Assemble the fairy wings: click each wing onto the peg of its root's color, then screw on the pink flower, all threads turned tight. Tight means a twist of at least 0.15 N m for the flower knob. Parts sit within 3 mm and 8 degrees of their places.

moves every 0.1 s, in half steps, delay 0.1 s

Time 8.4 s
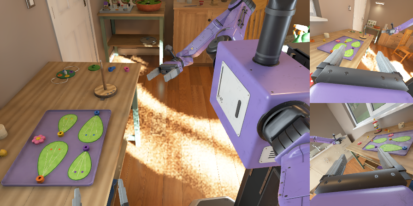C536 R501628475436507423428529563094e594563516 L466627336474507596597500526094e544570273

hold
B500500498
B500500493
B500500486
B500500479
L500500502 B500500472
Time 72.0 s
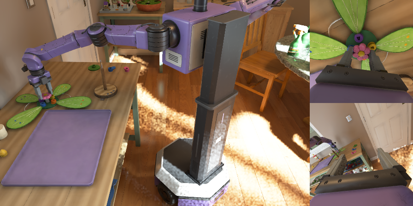C536 R575628638401507510511529595094e662564584 L354670505500600500558500582049e434593520

L500510498
L500512498
L500512500
L500512500
L500512502
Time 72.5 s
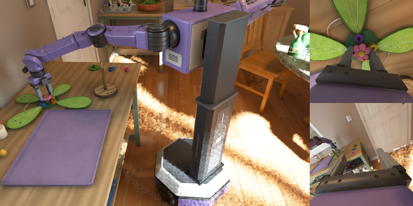C536 R575628638401507510511529595094e662564584 L354672505500600500558500582049e434594519

L500512500
L500510500
hold
hold
L498502500500500500500
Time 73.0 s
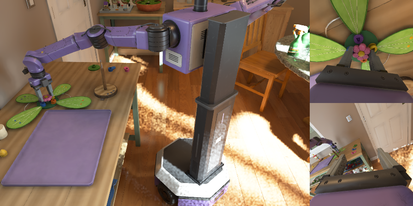C536 R576628638401507510511529595094e662564584 L354673505500600500558499582049e434595518

L500502500
hold
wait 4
Le502494500
L500502498498502502500e496476496
Le491466487
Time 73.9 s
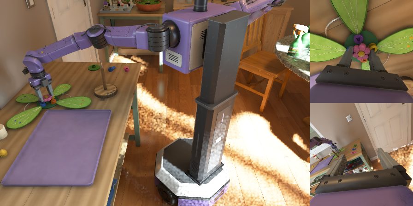C536 R575628638401507510511529595094e662564584 L354673505500600500558499582049e434595518

Le490460477
Le493464473
Le493468473
Le490456459
Le489456451
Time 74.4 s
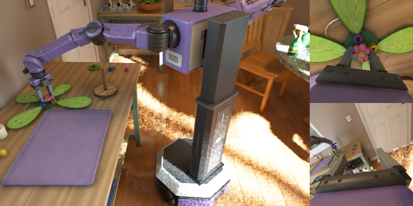C536 R576628638401507510511529595094e662564584 L355673505500600500558500581049e433590516

L498502502500500500500e491470451
Le494478455
L496502502500508500500e496486459
L496502502500534500500e497494470
L498504502500568500500
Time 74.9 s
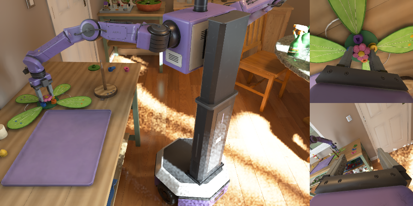C536 R576628638401507510511529595094e662564584 L355673505500600500560500580049e431583506

L498504500500604500500
L500506500500628500500
L500506500500644500500
L500506500500648498500
L500506500500650498500
